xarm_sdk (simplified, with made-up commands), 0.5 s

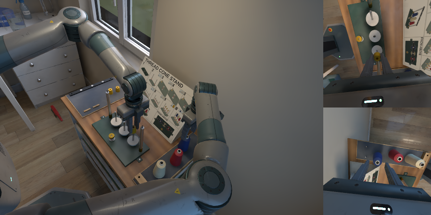R 737 -193 142, 0 0 -100, -100 -5 0, 60. L 549 -18 136, 0 0 -100, 100 5 0, 26. Base. Camera 269 -418 798, 52 46 -72, 75 -64 13
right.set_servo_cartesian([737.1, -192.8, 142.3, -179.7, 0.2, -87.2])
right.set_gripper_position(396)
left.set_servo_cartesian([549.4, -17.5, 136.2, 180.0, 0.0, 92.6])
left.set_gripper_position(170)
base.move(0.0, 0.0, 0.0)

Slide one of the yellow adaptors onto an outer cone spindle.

right.set_servo_cartesian([737.1, -192.9, 142.3, -179.7, 0.2, -87.2])
left.set_servo_cartesian([549.0, -17.4, 129.3, 180.0, 0.1, 92.6])
left.set_gripper_position(2)
